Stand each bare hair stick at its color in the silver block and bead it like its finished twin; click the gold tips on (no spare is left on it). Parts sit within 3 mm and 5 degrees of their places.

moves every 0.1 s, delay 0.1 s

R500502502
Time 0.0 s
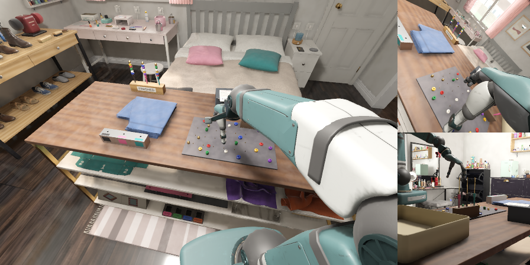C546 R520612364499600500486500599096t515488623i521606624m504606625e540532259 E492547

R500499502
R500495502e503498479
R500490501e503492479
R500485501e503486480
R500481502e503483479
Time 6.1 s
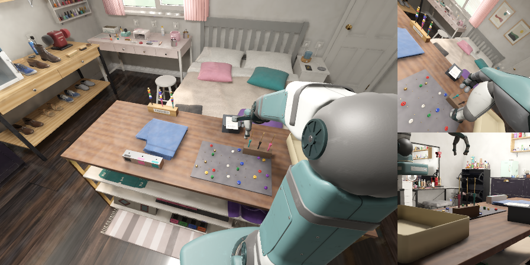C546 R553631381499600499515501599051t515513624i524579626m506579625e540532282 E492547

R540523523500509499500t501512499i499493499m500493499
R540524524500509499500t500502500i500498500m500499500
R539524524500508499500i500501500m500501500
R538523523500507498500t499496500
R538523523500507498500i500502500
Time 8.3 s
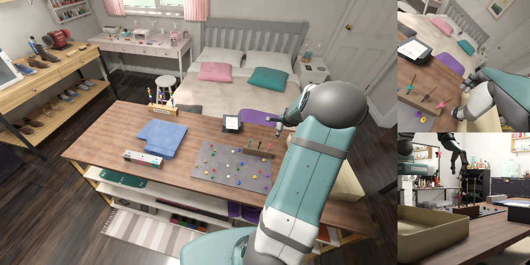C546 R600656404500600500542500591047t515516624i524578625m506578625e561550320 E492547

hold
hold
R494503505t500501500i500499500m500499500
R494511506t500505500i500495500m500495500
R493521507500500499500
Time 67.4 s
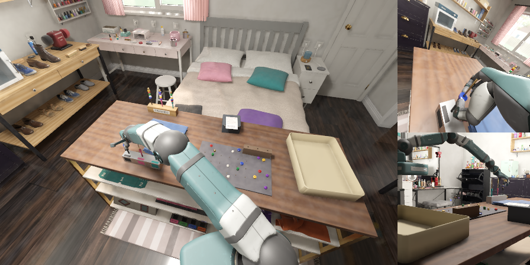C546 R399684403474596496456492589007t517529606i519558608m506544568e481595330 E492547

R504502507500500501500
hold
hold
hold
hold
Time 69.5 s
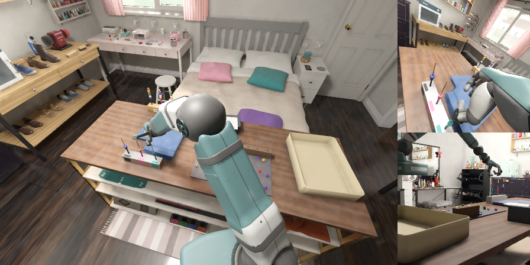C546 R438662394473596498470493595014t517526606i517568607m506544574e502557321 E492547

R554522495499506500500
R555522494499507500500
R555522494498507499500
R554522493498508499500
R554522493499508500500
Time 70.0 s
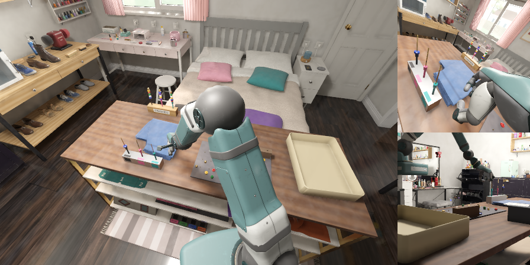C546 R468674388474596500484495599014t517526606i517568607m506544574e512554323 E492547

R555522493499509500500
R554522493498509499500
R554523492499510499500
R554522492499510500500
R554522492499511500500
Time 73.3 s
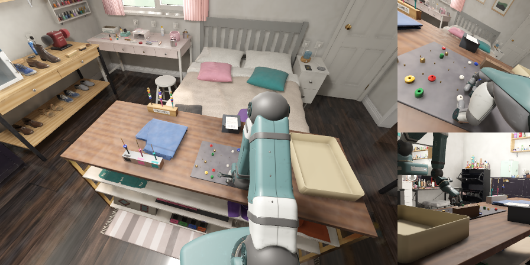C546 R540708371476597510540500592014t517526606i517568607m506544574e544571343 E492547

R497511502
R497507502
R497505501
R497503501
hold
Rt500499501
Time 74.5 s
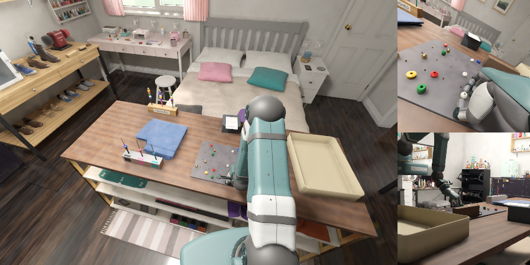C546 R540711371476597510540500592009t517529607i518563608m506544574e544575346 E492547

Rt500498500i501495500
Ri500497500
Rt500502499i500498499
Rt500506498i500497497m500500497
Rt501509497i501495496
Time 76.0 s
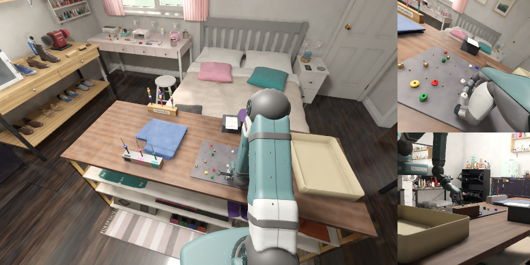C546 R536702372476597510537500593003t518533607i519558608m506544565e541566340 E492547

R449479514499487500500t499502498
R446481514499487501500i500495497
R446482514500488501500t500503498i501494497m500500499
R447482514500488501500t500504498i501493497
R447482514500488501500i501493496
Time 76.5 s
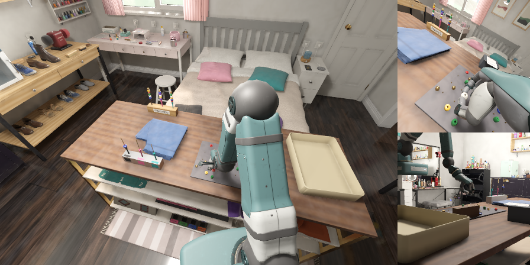C546 R509688378474597503513500599003t518533606i518558608m506545564e525555328 E492547

R448482514500489501500t500505497i501492496m500500499
R449483514500489501500
R449482514500490501500
R449481514500490501500
R450481515500491501500
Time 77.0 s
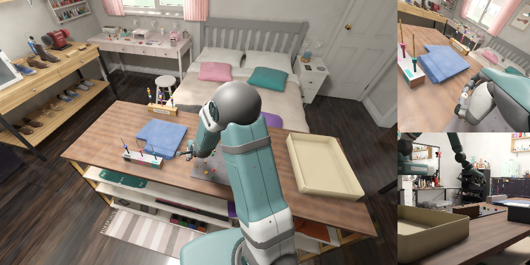C546 R483678384474597499495500600003t518534606i518558608m506545563e516553323 E492547

R451482515499492501500
R451482515499492501500
R451482516500492501500
R452482516500492501500
R451484516500493501500
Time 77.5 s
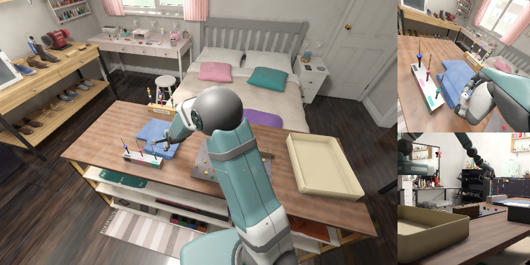C546 R455667391475597494480500598002t518534606i518558608m506545563e508554321 E492547

R451486517500493501500
R451490517500493501500
R450494518500494501500
R449498518500494501500
R451503518500494501500
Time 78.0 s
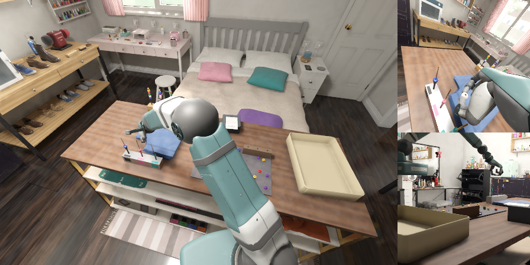C546 R423660398476597491467500594002t518534606i518558608m506545563e494567324 E492547

R455506518500495501500
R465506515500496501500
R476506513
R487504511500499502500t500503498i502493496
R494503510500499501500t500501499i501495497
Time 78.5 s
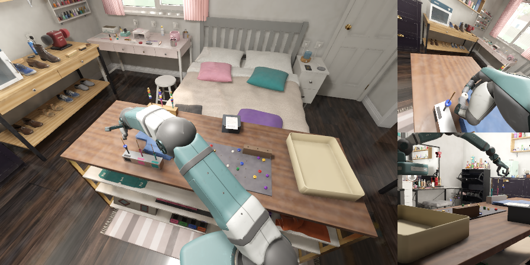C546 R403662402476597489460500592002t518534606i518558608m506545563e485582328 E492547

Ri501496498
Rt499500500m500500501
hold
Rm500500502
R503502507
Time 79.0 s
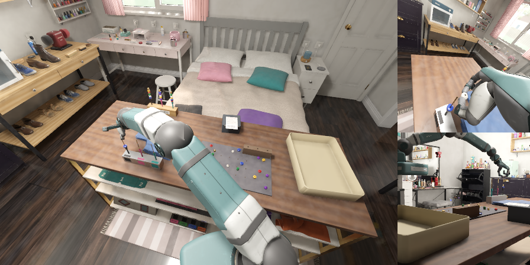C546 R401662402476597490460500592004t518533607i519558608m506545564e484583328 E492547

hold
R504502508
R506502509
R506501510
R506501510
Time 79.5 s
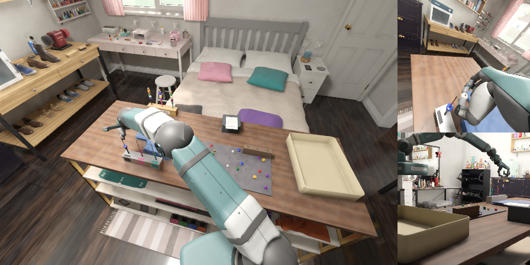C546 R402662403476597490460500592004t517533607i519558608m506545565e484583328 E492547

hold
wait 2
R502502507
R500503507
R499503506
R499503505
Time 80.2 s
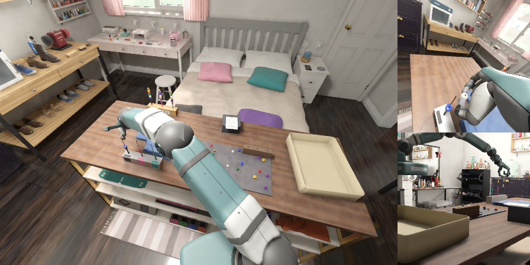C546 R401663403476597490460500592004t517533607i519558608m506545565e484583328 E492547

R499502505500498500500t500502498
R498503506
R499504506
R500505506499499501500
R501505506
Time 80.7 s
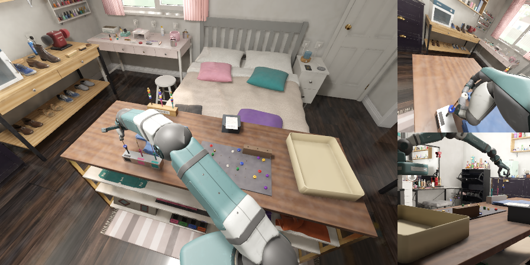C546 R399664402477597490459500591003t518533606i519558608m506545565e483585328 E492547

R502506507
R503507508
R503507508
R503506507
R503506507
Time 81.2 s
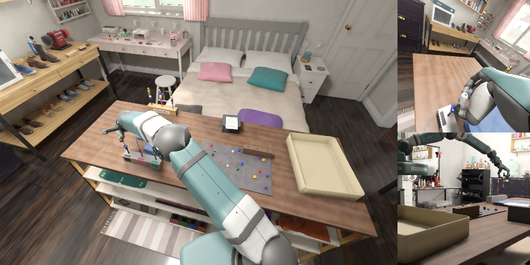C546 R399666402476597490459500591003t518533606i519558608m506545565e483587328 E492547

hold
R503503508
hold
hold
R504511508
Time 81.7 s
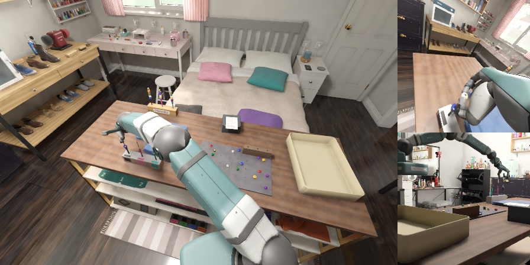C546 R399667402476597490459500591003t518533606i519558608m506545565e482587329 E492547

R504520508
R504525509t501501499
R504525509
R505524508
R505521508
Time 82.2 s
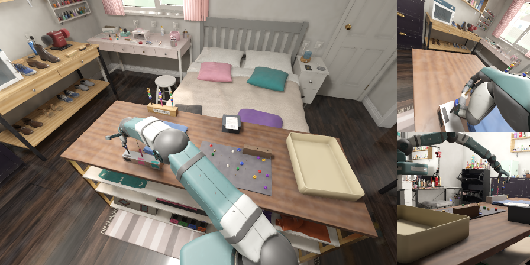C546 R399676402477597490459500591003t518533606i519558608m506545565e481592330 E492547

R504513508
hold
hold
R503500507i500497499
R503497507t500501500i500499500
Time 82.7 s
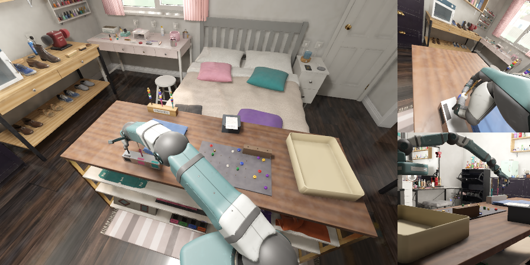C546 R399681403476597490459500591003t519533606i519558608m506545565e481595331 E492547

R503488507t500499500i500501500
R503478508t500496501i500503499
R503467508t500494501i500505499
R503463507499500500500t498488499i498514499m500499504
R503467507t498492500i498512500m500500506
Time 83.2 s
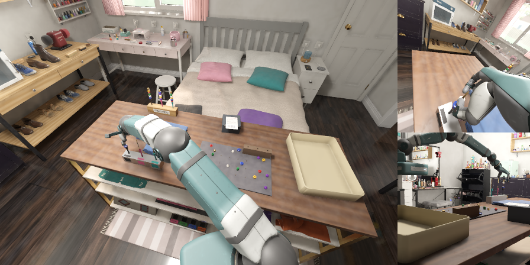C546 R399668403476597490459500591013t518526607i518565608m506545566e483587329 E492547

R503476507i499508500m500500506
R503488508m500500505
Rm500499504
hold
hold
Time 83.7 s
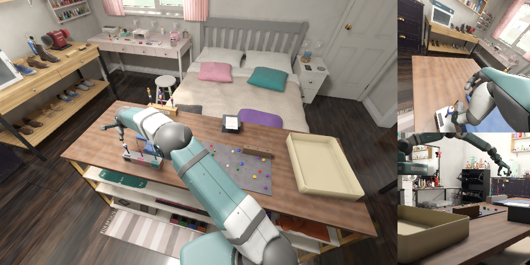C546 R399661403477597489459500591021t517521607i517573608m506543574e484584328 E492547

Rt500500501i499501502m500500501
Rt501495508i500507510m499501511
Rt502484516i501520517m498513534
Rt499472516i505528514m499544548
Rt500473509i505522507m501558539
Rt498481501i506510501m502545520
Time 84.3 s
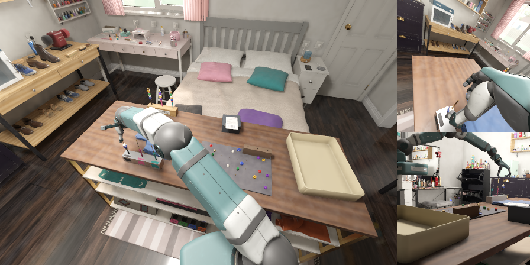C546 R399661403477597489459500591078t517496625i520601625m505578623e484584328 E492547

Rt498491498i504505499m502528502
hold
hold
R517500505t499511501i500488501m500489500
R531499503500501499500i500488501
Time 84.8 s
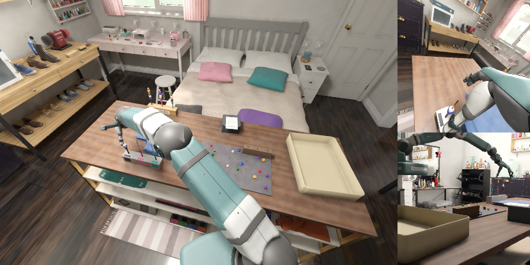C546 R402661402477597490459500591096t515490624i524603625m507604625e485582327 E492547

R545496502500501499500t500514501i500487500m500488500
R553496501500501498500t500512500i500490500m500488500
R556497499500502498500t500512500i500488500m500488500
R557497499500502498500t500512500i500488500m500488500
R557497499500502497500t500511500i500489500m500490500
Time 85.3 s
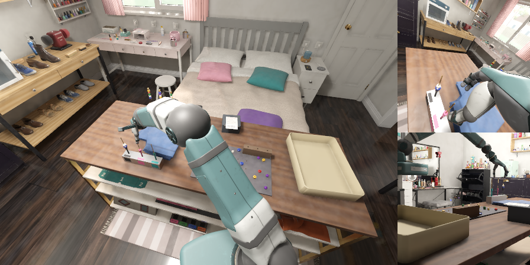C546 R427658399480598493463499593058t515510624i524582626m507583625e497563324 E492547

R557499500500503497500t500504500i500500499m500498500
R558502500500503498500t500502500i500497500m500496500
R558505499500503497500t500498500i500499500m500499500
R557508498500503497500t500503499i500495500m500496499
R557511498500504498500t500503500i500498500m500499500
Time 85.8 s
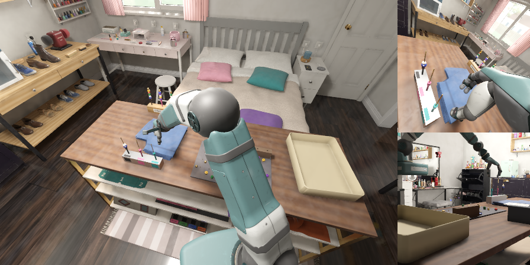C546 R455659395484599495469499595047t515515624i524577625m507577625e509552319 E492547

R556515499500505498500t500505500i500498500m500497500
R555518499500505497500t500499500i500501500m500500501
R554520498500504497500t500501500
R554521497500505497500i500501500m500501500
R554521497500506497500t500501500
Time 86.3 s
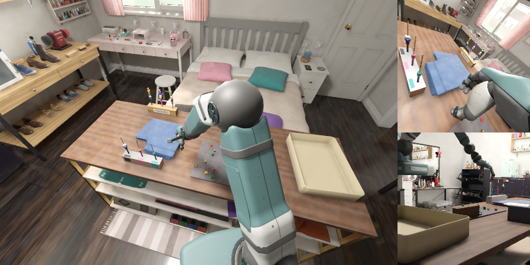C546 R483668392488599498478500598043t515518624i524576625m507576626e518549320 E492547

R553521498500506498500
R553522497500506497500
R552522497500507497500
R552521496500507497500
R552521496500507497500
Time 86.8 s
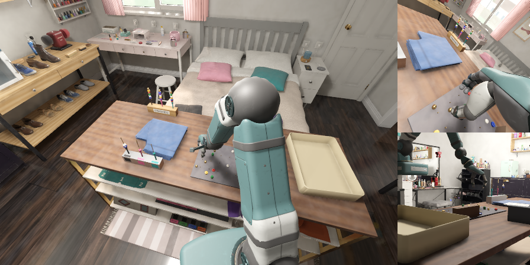C546 R507678389492600499489500599043t515518624i524576625m507576625e525551324 E492547

R552522496500508497500
R551522496500508497500
R551522496500508497500
R550521496500509497500
R547520496500508497500
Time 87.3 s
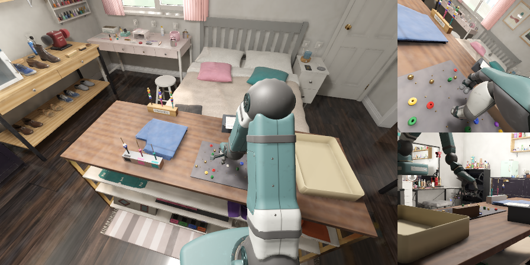C546 R536690386497600501506500600043t515518624i524576625m507576625e539556332 E492547

R544520496499508497500
R534516497499506498500
R523511499500504498500
R513507500500503498500
R506504501
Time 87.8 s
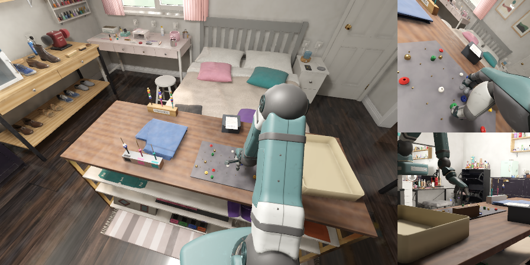C546 R553696383500600500515500599043t515518624i524576625m507576625e548561335 E492547

R501503501
hold
hold
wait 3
R494502501
R493502500
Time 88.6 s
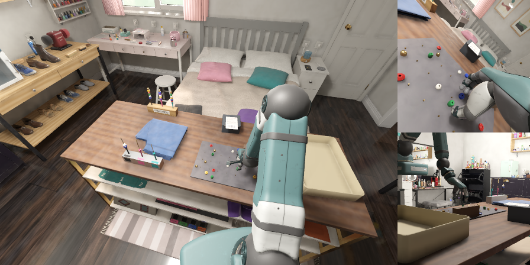C546 R554697383500600500516500599043t515518624i524576625m507576625e549561335 E492547

R493501500500500500500
R493501500
hold
hold
hold
R498512503t500505500i500495500m500495500
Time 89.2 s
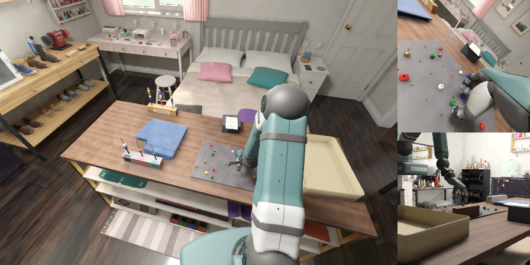C546 R553697382500600500516500599043t515518624i524576625m507576625e548561335 E492547

R499522503
R498524503i500495500m500495500
R497519502t500504500i500495500m500495500
R496511502t500504500i500495500m500495500
R496505502i500495500m500495500
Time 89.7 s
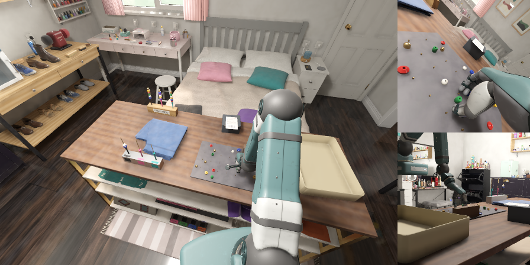C546 R554705382500600500516500599031t515523624i524570625m507569625e550569341 E492547

Rt500504500i500495500m500495500
Rt500504500i500495500m500495500
Rt500504500i500495500m500495500
Rt500504500i500495500m500494500
Rt500504500i500495500m500494500
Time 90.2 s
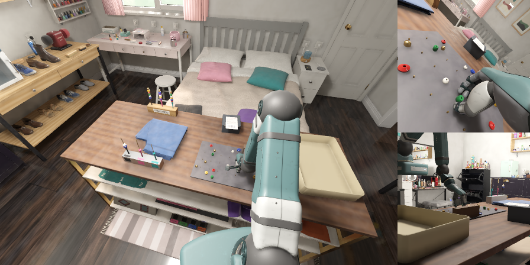C546 R554706382500600500516500599018t515529624i524562625m507562626e550569341 E492547

Rt500504500i500495500m500494500
Rt500505500i500495500m500494500
Rt500502500i500494500m500497500
Rt499500500i500494500m500500499
Rt500503499i500499499m500497498
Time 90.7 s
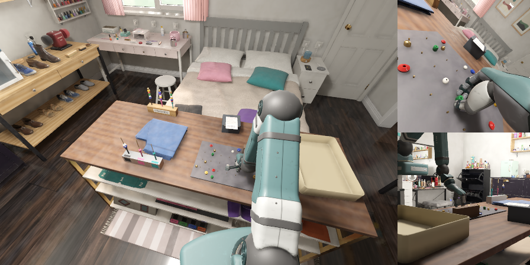C546 R554706382500600500516500599009t516532625i524555626m507556626e550569341 E492547

Rt500509498i499498499m499495498
Rt501513496i499498498m499493497
R496500503t501512497m499494498
R496489503t500510497i499496498
R493476503
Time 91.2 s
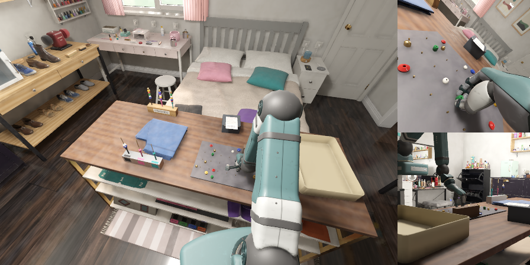C546 R554705382500600500516500599005t517534624i524555625m506555626e550567339 E492547

R481469504500497500500i499495498
R468468505500493500500
R457473507499490500500
R450480508499489500500t499510497m500493497
R447483509500488500500t499512496i498494498
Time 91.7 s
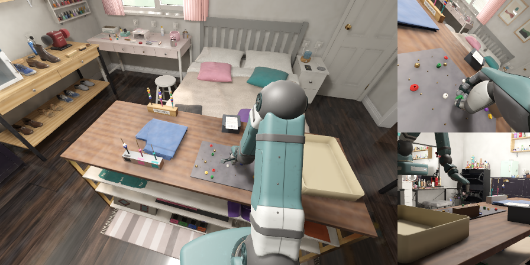C546 R541689384500600500505500600005t516534624i524555625m506555626e540555330 E492547

R446483509500488500500t499513496m500492496
R447483508500489501500
R447483508500489501500
R448483509500489501500
R449484509500489500500
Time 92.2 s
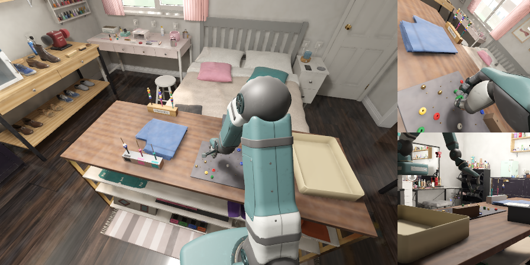C546 R514679388500600500483500599005t516534624i524555625m506554626e528550324 E492547

R449484509500489501500
R449483508500490501500
R450482508499490501500
R451483509499491501500
R452483509500491501500
